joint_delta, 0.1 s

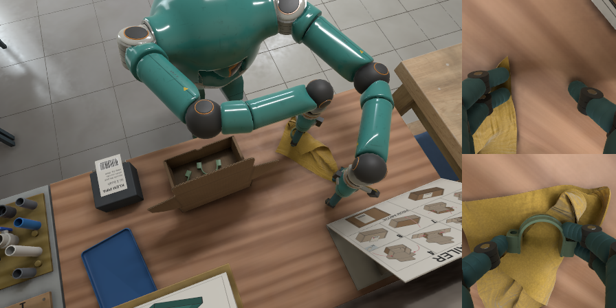R joints 134 15 -82 79 -80 85 141, 420 175 806, 2 1 -100, -67 74 0, 58, tips 0 -39 145, 12 30 146, -12 42 147. L joints 107 53 -56 72 -98 101 -10, 633 202 797, -1 1 -100, 64 -77 -1, 60, tips 0 39 145, 12 -38 147, -12 -38 146. Torso joints 305. Base. Camera 715 -179 1646, -33 13 -93, 33 94 1

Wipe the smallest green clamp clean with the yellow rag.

R506517494582507485564485t500534491i500481495m500471495 L476502507506490480494503t500501500i500502500m500494502 T501 B500500500
